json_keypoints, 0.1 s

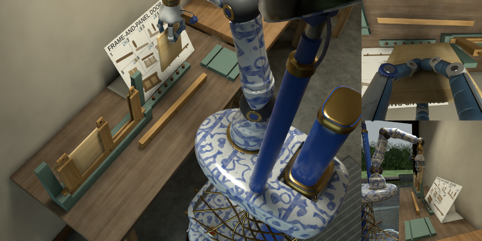R 483 -88 352, -5 7 -100, 44 90 4, 9, tips 0 -7 146, 7 2 143, -19 13 147. Base. Camera -137 661 1242, 35 -45 -82, -79 -62 0
{"arm": {"points": [489.8, -95.5, 471.5, 477.1, -100.3, 351.4, 489.8, -74.8, 352.4], "thumb": [0.0, -7.3, 145.8], "index": [6.6, 2.1, 143.2], "middle": [-18.5, 12.9, 147.3]}, "base": [0.0, 0.0, 0.000]}

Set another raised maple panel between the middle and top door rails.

{"arm": {"points": [489.9, -42.8, 491.4, 479.0, -42.7, 371.5, 487.9, -24.8, 372.4], "thumb": [0.0, 4.1, 138.8], "index": [-3.7, -2.2, 136.5], "middle": [-1.3, -0.8, 138.0]}, "base": [-0.1, 0.0, 0.000]}
